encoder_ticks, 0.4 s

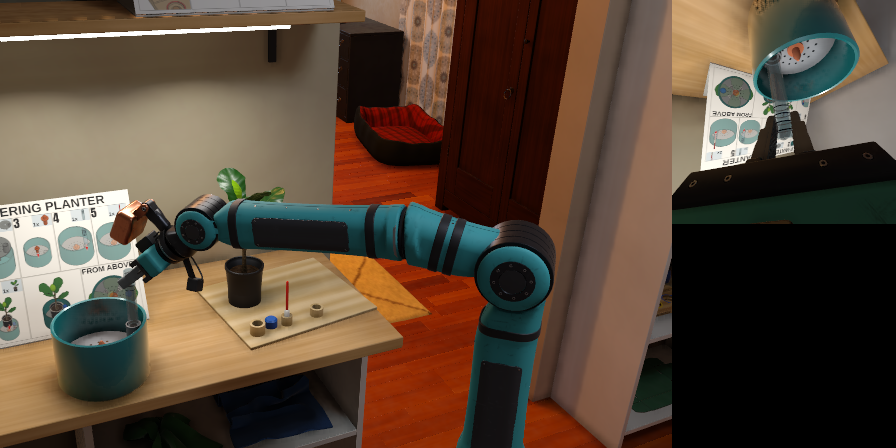R joints -23 -5 102 0 35 0, 718 273 1061, 68 29 -67, -38 92 0, 20. Camera -365 990 1779, 57 -71 -42, -77 -64 4
1792,1992,3209,2049,2445,2047,20

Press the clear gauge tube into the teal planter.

1792,1996,3256,2050,2394,2047,10
